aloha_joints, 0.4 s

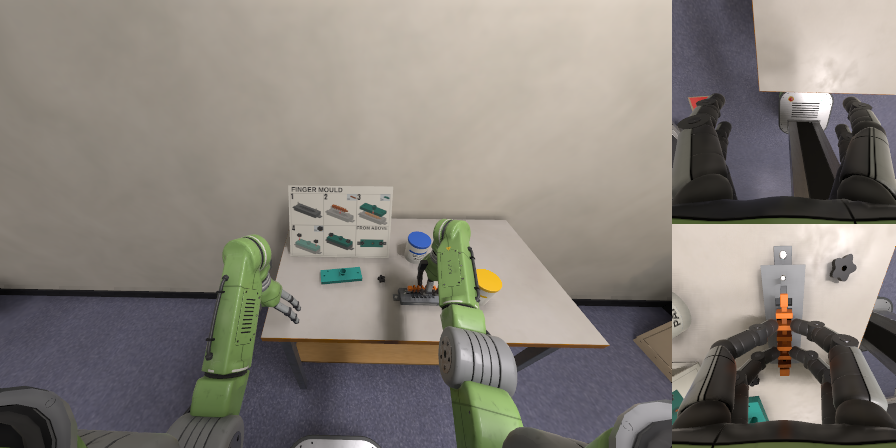R joints 13 1 76 22 137 124 -56, 551 -303 76, 0 0 -100, -100 0 0, 12, tips 19 -13 146, 18 15 146, -18 13 146, -18 -13 146. L joints -1 -41 95 63 111 159 -158, 417 191 138, 0 0 -100, 0 -100 0, 126, tips 18 74 147, 18 -74 147, -18 -74 147, -18 74 147. Torso joints 746. Base. Camera 117 1 750, 74 1 -67, 2 -100 0
[-0.018, -0.714, 1.650, 1.101, 1.929, 2.772, -2.766, 1.00, 0.018, 0.074, 0.147, 0.018, -0.074, 0.147, -0.018, -0.074, 0.147, -0.018, 0.074, 0.147, 0.219, 0.015, 1.333, 0.393, 2.383, 2.165, -0.979, 0.10, 0.019, -0.013, 0.146, 0.018, 0.015, 0.146, -0.018, 0.013, 0.146, -0.018, -0.013, 0.146, 0.746, 0.000, 0.000, 0.000]

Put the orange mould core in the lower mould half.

[-0.018, -0.713, 1.650, 1.100, 1.929, 2.772, -2.766, 1.00, 0.018, 0.074, 0.147, 0.018, -0.074, 0.147, -0.018, -0.074, 0.147, -0.018, 0.074, 0.147, 0.228, 0.029, 1.300, 0.394, 2.399, 2.139, -0.978, 0.00, 0.019, 0.001, 0.140, 0.018, -0.006, 0.138, -0.018, -0.005, 0.138, -0.018, 0.005, 0.138, 0.746, 0.000, 0.000, 0.000]
